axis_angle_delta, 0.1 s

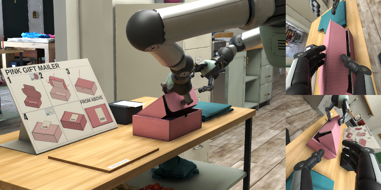R 496 -180 164, 13 91 -40, 63 24 74, 48, tips 0 -34 145, 23 32 147, 0 32 147, -23 32 147. L 463 21 146, 43 -69 -58, -78 3 -62, 39, tips 0 28 144, 23 -29 146, 0 -28 146, -23 -32 147. Camera -315 1409 433, 55 -82 -18, -83 -56 0

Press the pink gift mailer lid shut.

right position: 0.0 0.0 0.0; gripper: 4.8; thumb: 0.0 0.0 0.0; index: 0.0 0.0 0.1; middle: 0.0 0.0 0.0; ring: 0.0 0.0 0.0
left position: 0.0 0.0 -0.3; rotation: -0.35 -0.93 -0.10 1.8; gripper: 2.3; thumb: 0.0 -0.7 -0.1; index: 0.0 0.3 0.0; middle: 0.0 0.3 0.0; ring: 0.0 0.7 -0.1
